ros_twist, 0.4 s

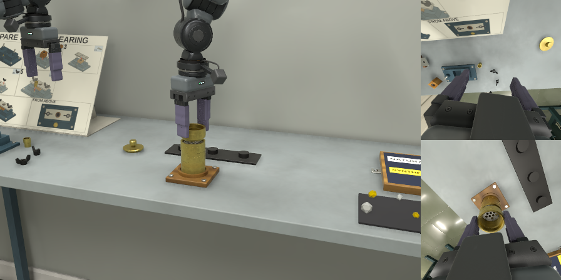R 367 -238 120, 0 0 -100, 99 -13 0, 56. L 324 221 202, 0 0 -100, 0 -100 0, 94. Base. Camera -388 -778 415, 79 52 -33, 55 -84 1

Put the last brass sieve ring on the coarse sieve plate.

right_twist: {linear: {x: -0.001, y: 0.000, z: -0.022}, angular: {x: 0.00, y: 0.00, z: 0.00}}
right_gripper: {position: 0.051}
left_twist: {linear: {x: 0.000, y: 0.000, z: 0.000}, angular: {x: 0.00, y: 0.00, z: 0.00}}
left_gripper: {position: 0.094}
cmd_vel: {linear: {x: 0.000, y: 0.000}, angular: {z: 0.000}}
